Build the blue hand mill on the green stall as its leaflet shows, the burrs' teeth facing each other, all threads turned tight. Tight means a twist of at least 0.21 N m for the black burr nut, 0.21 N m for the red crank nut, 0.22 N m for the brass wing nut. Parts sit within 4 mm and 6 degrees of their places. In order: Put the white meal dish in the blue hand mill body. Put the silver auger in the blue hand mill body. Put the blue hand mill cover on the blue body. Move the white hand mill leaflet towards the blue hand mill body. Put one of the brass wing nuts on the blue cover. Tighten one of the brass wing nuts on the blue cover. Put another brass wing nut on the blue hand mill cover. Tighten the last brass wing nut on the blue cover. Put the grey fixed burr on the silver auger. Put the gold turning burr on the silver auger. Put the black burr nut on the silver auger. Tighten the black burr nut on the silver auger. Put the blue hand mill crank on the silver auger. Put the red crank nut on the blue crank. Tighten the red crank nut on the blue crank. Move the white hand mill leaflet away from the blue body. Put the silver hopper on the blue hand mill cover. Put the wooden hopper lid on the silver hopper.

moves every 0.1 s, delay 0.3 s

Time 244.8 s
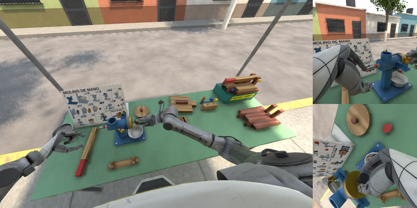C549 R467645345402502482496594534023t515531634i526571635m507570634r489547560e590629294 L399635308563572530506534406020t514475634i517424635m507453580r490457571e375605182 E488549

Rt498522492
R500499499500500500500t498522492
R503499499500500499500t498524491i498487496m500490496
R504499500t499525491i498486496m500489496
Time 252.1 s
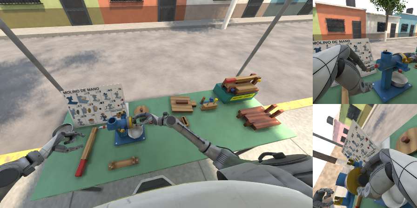C549 R466646345411499455455508589038t514524634i526578635m507578635r489544571e581639279 L399635308563572530506534406020t514475634i517424635m507453580r490457571e375605182 E488549

R501497498555499512500e481500515
R502497499556499512500e489494526
R502497498556499513500e486493526
R502498497556499513500e485493525
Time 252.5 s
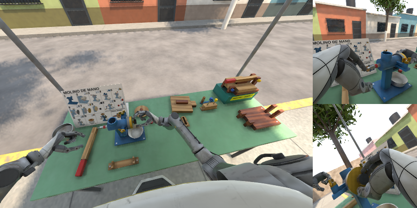C549 R466646345410518461459437566038t514524634i526578635m507578635r489544571e569641278 L399635308563572530506534406020t514475634i517424635m507453580r490457571e375605183 E488549

R501498496556499512500e489491527
R501499497556499511500e492490527
R501500497556499511500e498488528
R501501497556498511500
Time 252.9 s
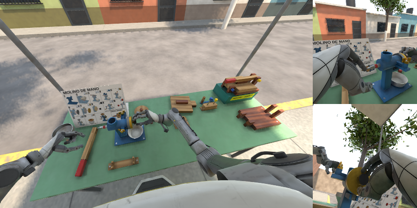C549 R466645344405526484476404487038t514524634i526578635m507578635r489544571e565639287 L399635308563572530506534406020t514475634i517424635m507453580r490457571e375605182 E488549

R502501498556498510500e499492518
R501501498556499510500
R501501498554499510500
R501501498547499509500e503498503
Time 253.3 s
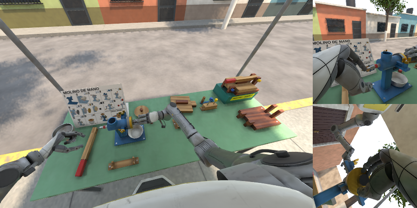C549 R466645344401517500489434426038t514524634i526578635m507578635r489544571e563635295 L399635308563572530506534406020t514475634i517424635m507453580r490457571e375605182 E488549

R502501499536499507500
R502500500520500504500
R501499500507500501500
hold
